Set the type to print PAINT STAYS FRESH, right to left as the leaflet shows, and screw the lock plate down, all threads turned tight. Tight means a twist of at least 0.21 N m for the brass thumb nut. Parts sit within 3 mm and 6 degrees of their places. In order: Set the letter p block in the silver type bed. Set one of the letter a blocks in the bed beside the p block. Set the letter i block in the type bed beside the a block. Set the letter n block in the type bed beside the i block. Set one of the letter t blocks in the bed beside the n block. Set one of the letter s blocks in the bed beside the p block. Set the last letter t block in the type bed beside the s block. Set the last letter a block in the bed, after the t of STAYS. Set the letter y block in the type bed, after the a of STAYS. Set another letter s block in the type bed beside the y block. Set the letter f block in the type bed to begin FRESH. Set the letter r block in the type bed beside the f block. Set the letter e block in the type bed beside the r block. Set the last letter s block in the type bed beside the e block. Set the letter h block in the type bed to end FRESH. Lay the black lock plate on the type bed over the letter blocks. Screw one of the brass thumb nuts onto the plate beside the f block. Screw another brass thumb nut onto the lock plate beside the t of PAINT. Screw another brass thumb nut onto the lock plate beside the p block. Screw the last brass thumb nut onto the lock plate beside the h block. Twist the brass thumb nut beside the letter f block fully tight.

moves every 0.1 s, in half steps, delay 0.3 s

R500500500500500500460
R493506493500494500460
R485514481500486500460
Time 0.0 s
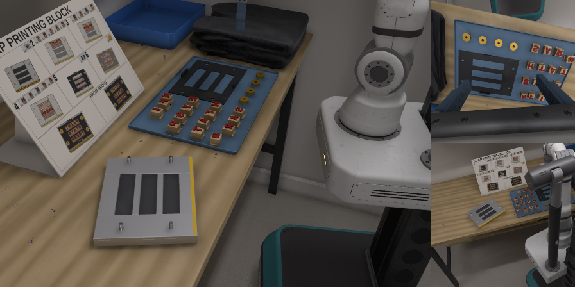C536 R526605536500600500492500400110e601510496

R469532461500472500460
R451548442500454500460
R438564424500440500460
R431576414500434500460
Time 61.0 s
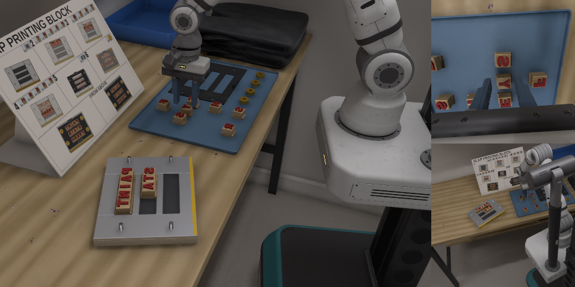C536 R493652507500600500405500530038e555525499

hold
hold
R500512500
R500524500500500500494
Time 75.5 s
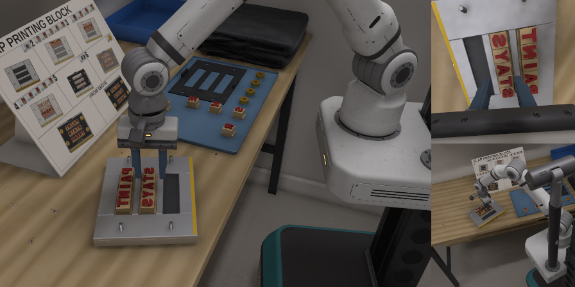C536 R478647435500600499400500502038e547534467

R501498633501516501500
R499498632501516499500
R498500633501516499500
R498500633501516499500
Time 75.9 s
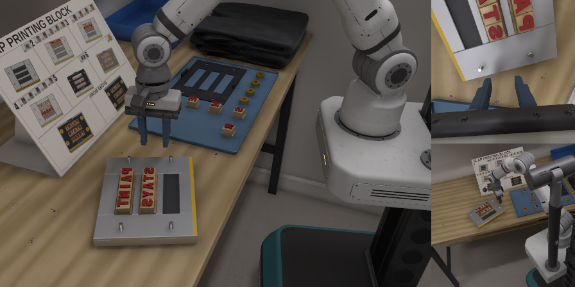C536 R478647463500600500401500513038e548530480

R499502632501516501500
R500508626501514501500
R500518615501514499500
R500522588501510499500
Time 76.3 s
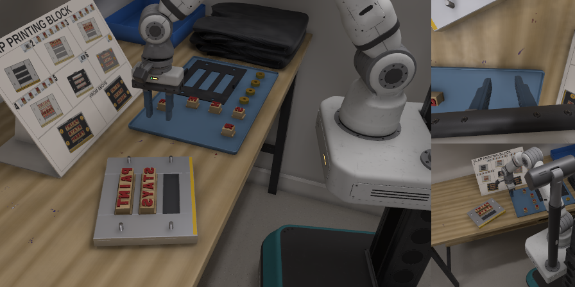C536 R477647490501600499403501525038e548530493

R499522555501506501500
R499512525501502501500
hold
hold
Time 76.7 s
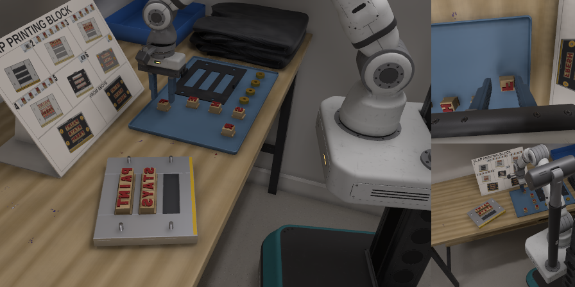C536 R477651511501600499406501533038e546532501

R501500499
R501502499
R500514500
R500524500500498500494
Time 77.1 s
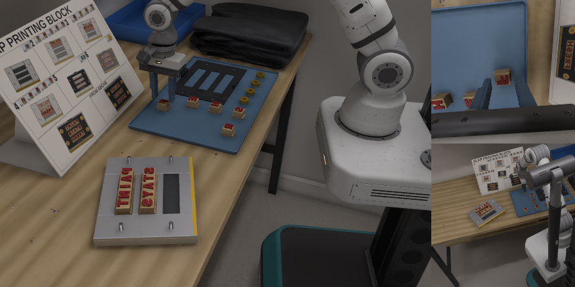C536 R477652513500600500406500533038e545532502

R500526500
R500520500
hold
R500504500
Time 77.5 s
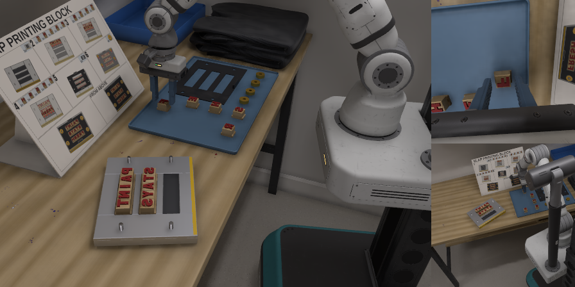C536 R477656513500600500405500533032e543534502

hold
R501500499500500500487
hold
hold
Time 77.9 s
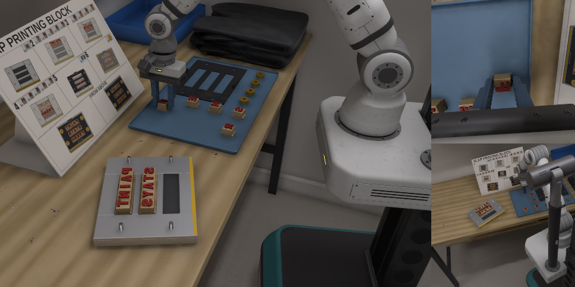C536 R477657513500600500405500532032e542535502

hold
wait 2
R500482500
R500464500
R500446497
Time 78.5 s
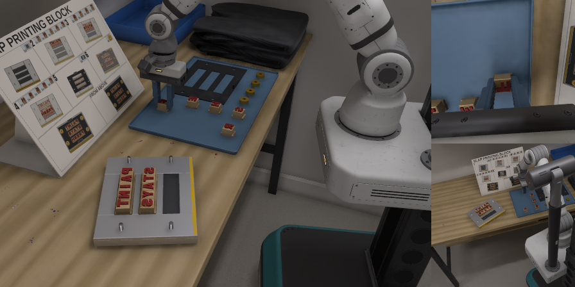C536 R477657513500600500405500532025e543535502

R500442489500498500500
R504454463500494500500
R510474434500490500500
R514492403500486500500
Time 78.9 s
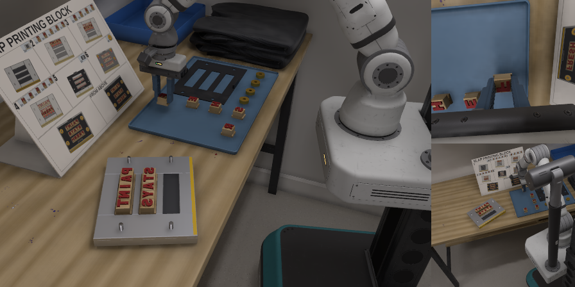C536 R477648512500600500405500532025e547531501

R516498385500482500500
R517500375500480500500
R519500373499480499500
R517500375497480500500
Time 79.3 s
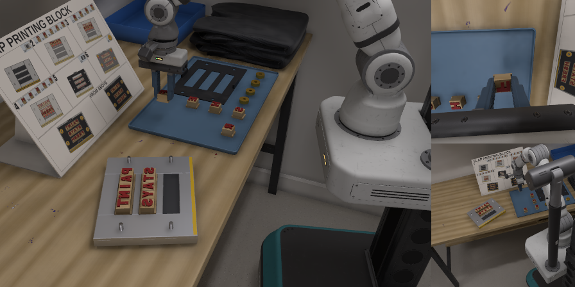C536 R479645497500600500403500525025e551528493

R517500375499480501500
R516498373499480501500
R516500373499482499500
R516502379499482499500
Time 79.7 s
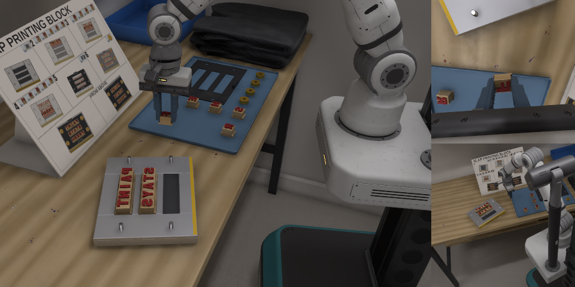C536 R484645468500600500400500509025e553527481

R515504390500482500500
R513504417499486501500
R509504448
R504502477499498499500
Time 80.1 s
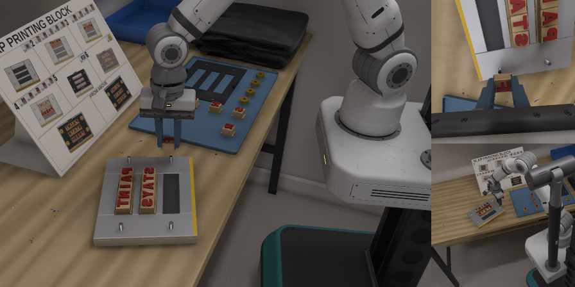C536 R487645446500600500400500497025e554529470

hold
hold
R499500501
R500502500
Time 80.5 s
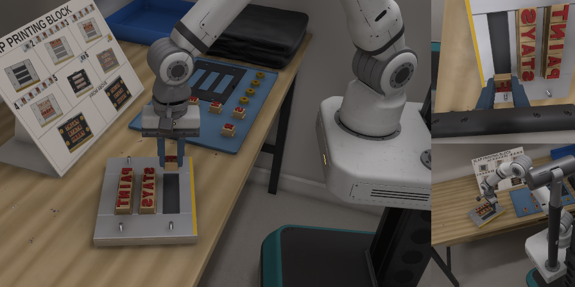C536 R488646436500600500400500492025e554530467

R500510500499498501500
R500520503
R500524503
R500526503
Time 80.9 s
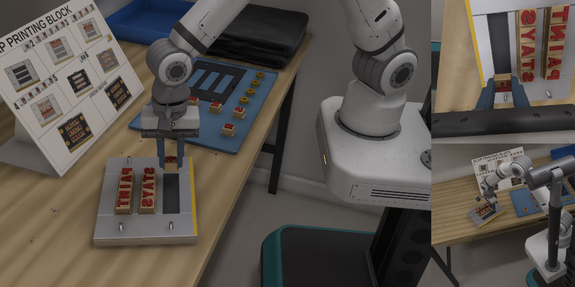C536 R488647436500600499400500491025e553530467

R501522501
R501518501
R500514503
R500512503
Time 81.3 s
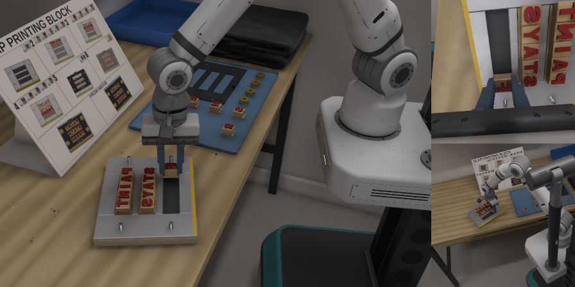C536 R488652437500600499400500491025e551532466

hold
hold
hold
R500502500503500500510
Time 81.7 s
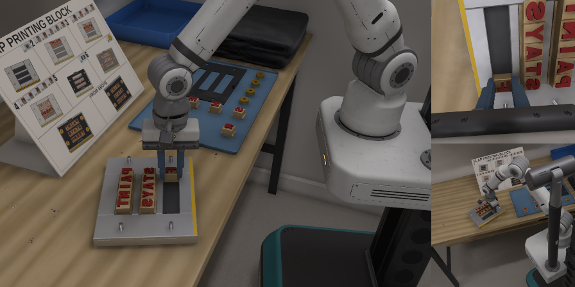C536 R488654437500600499400500491025e550533466

hold
R500502500500500500500
hold
hold
R500498500
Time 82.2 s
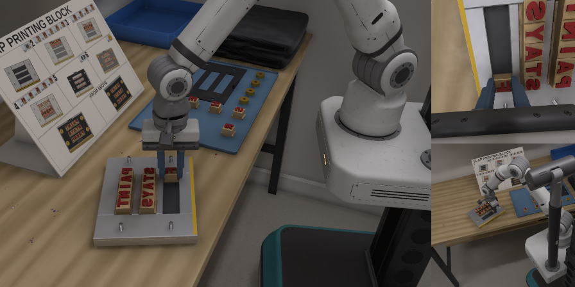C536 R488654437500600500400500491034e550533465

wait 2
R500484500
R503470503
R509464513500504500500
R520470530500508500503
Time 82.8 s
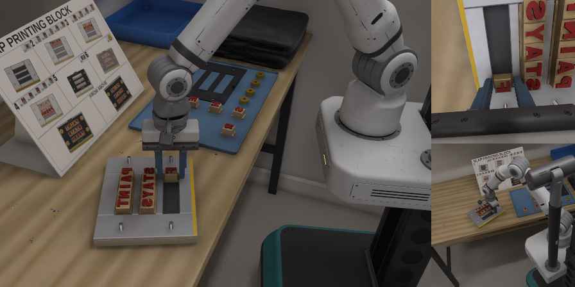C536 R488653437500600500400500491035e550532466

R537482558500516500500
R555492583500522500500
R566498600500526500500
R570498604501528499500
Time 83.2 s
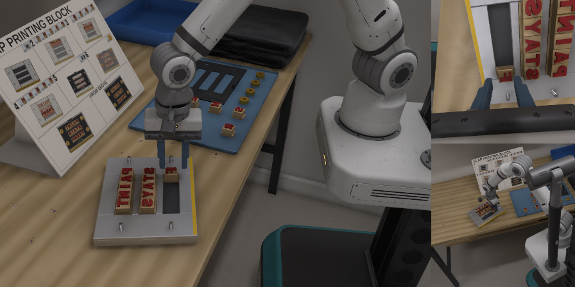C536 R491647441500600500400500495035e556527470

R571500606501530499500
R571500606501528499500
R568508603500528500500
R563516594500526500500
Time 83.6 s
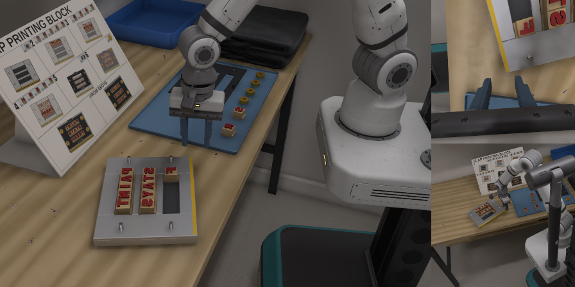C536 R504647462500600500401500514038e566520481

R547522571501518499500
R529522546501512499500
R515514522
hold
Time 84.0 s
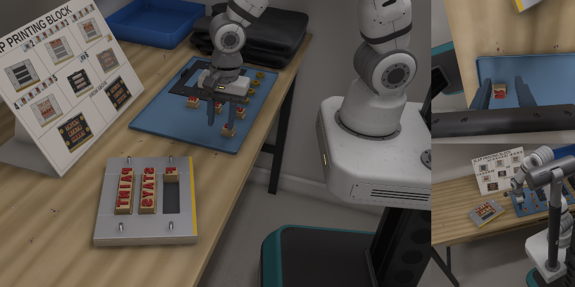C536 R518650483500600499406500534038e572516489

hold
R497500500
R497502500
R500514500
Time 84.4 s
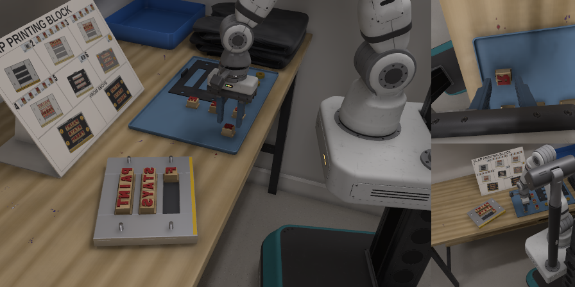C536 R520652486500600500407500536038e572517490

R500524500500500500494
R500526500
R500520500
R500512500
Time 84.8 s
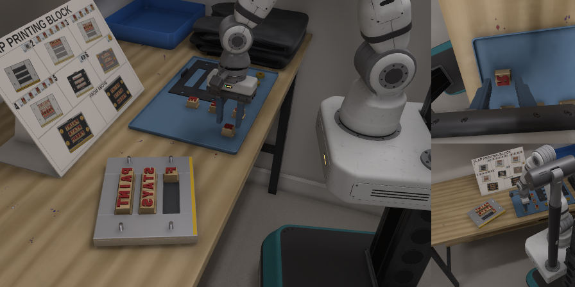C536 R520654486500600500407500536038e569518489

hold
hold
R501498501500500500487
hold
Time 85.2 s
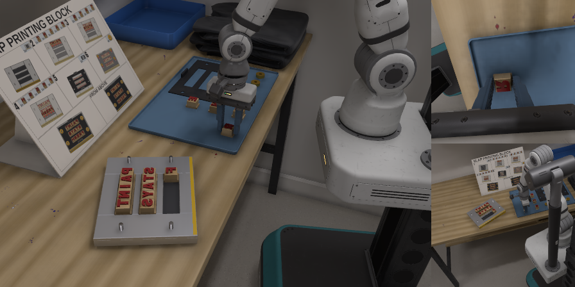C536 R520657486500600500407500536032e566519489

R500500500
hold
hold
hold
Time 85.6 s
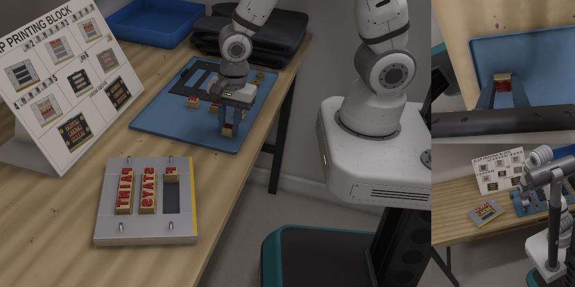C536 R520657486500600500407500536025e567519489

R500482500
R500464500
R499446496
R495442488500498500500
R481456468500492500500
R467476444500486500500
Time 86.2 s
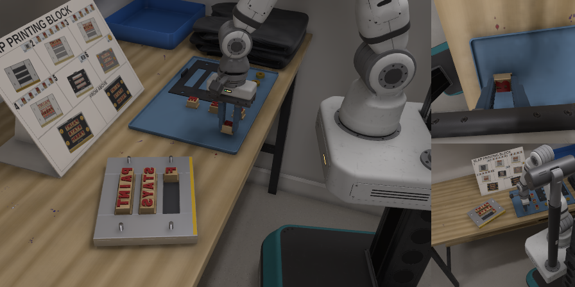C536 R520651486500600500407500536025e572516490

R449492416500480500500
R441498399500476500500
R439502390500474500500
R438502389500474500500
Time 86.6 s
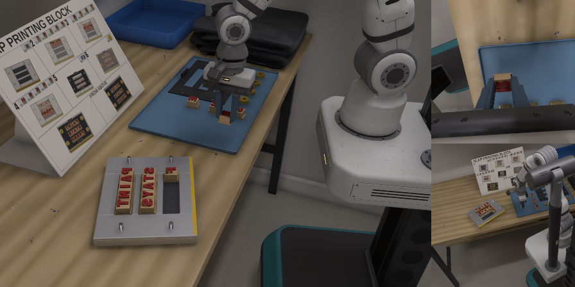C536 R515645478500600500405500530025e573516486

R436502390499474501500
R436500390499474501500
R440502394497476500500
R446504403497478500500
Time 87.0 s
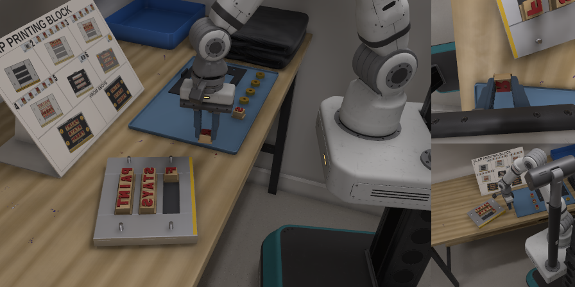C536 R501645453500600501400500510025e563522475

R459506429499482501500
R472506455499488501500
R487502480
hold
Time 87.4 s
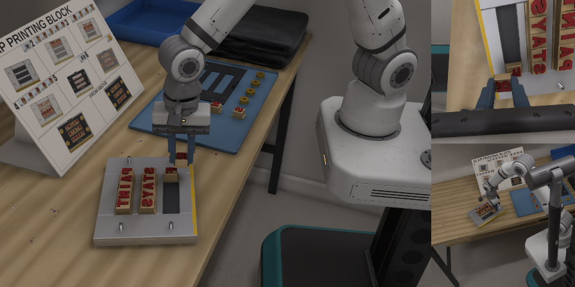C536 R491645435500600500400500495025e555529465

hold
hold
R500508500
R501518501
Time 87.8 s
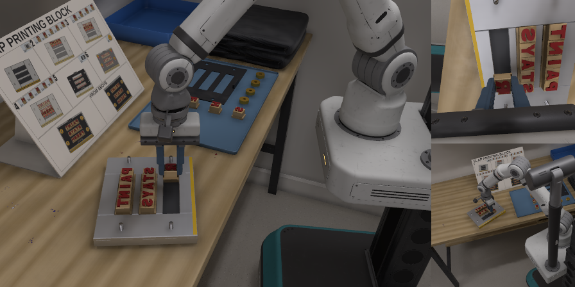C536 R489646430500600500400500491025e554531464

R501524501
R501524501
R501522501
R500520503
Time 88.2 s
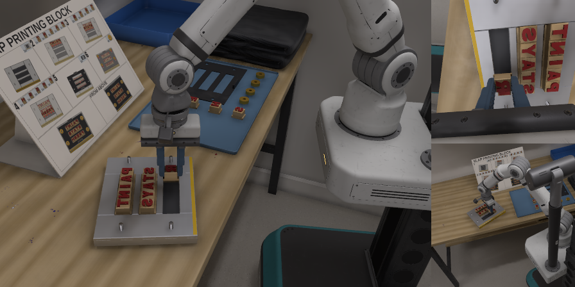C536 R489648431500600500400500492025e552532463

R500514503
R500510503
R500506500
hold
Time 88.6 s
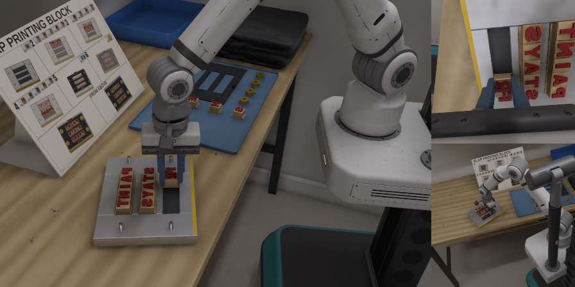C536 R489653431500600500400500492025e551533463

hold
R500500500500500500510
hold
hold
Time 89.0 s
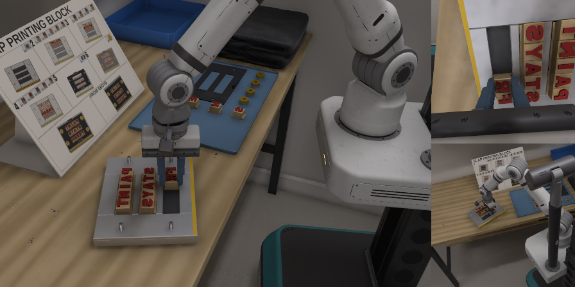C536 R489654431500600500400500492025e550534462

hold
hold
R500500500
hold
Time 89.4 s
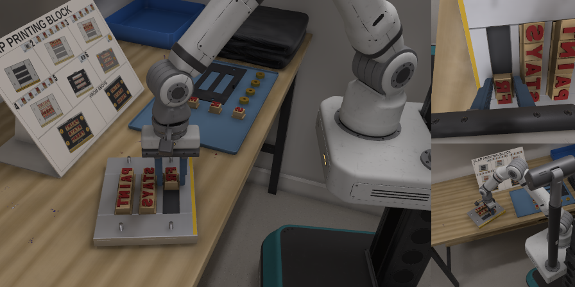C536 R489654431500600500400500492035e550534462

hold
R500484500
R500470503
R502466517500502500500
R504474537500504500503
R506484571500508500500
R509492601500512500500
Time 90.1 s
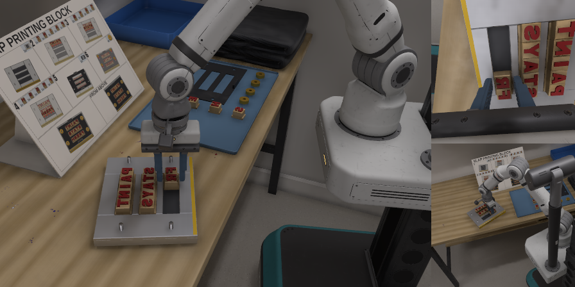C536 R489649432500600500400500492035e552531464

R512498622501516499500
R512500628501516499500
R512500631500516500500
R514500632500516500500
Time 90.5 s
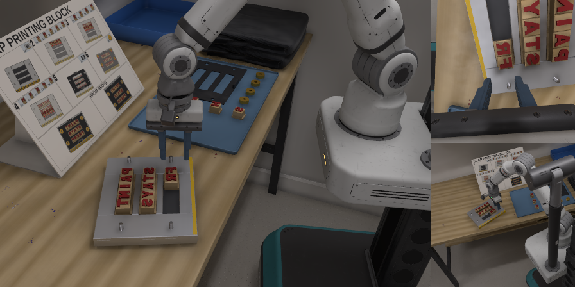C536 R490647451500600499400500500038e555527474

R514498632503516500500
R514498632503516500500
R514500632501516499500
R512502631500516500500
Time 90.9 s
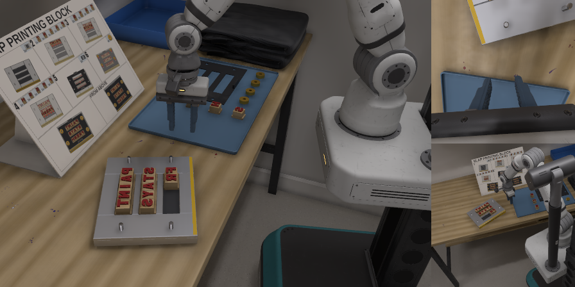C536 R493647481500600500401500513038e558524486

R512508625501516501500
R511516615503514500500
R508522588501510499500
R504522557501508499500
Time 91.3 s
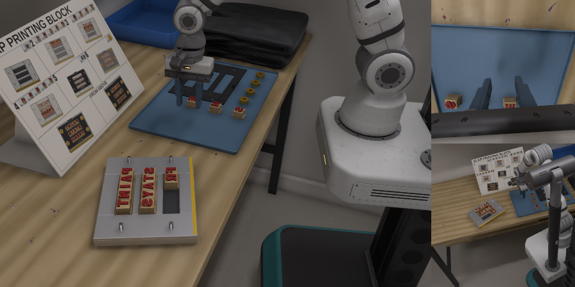C536 R495648505500600499403500523038e559523498

R502514526
hold
hold
hold
